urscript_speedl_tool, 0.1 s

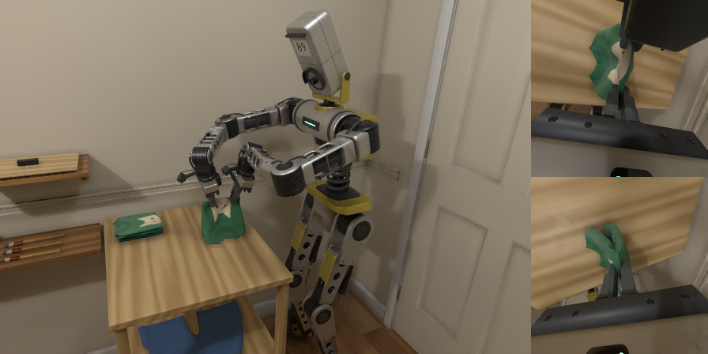R -180 559 1173, 9 95 31, -39 -25 89, 8. L -108 560 1205, -35 93 12, -39 -26 89, 6. Base. Camera 1488, 1 36 93, 100 -2 0

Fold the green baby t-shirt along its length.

speedl(in_tool([0.010, 0.036, 0.050, 0.00, 0.00, 0.00]), a=5) # right
rq_move(236) # right
speedl(in_tool([-0.013, 0.042, 0.052, 0.00, 0.00, 0.00]), a=5) # left
rq_move(246) # left
set_base([0.000, 0.000, 0.00])
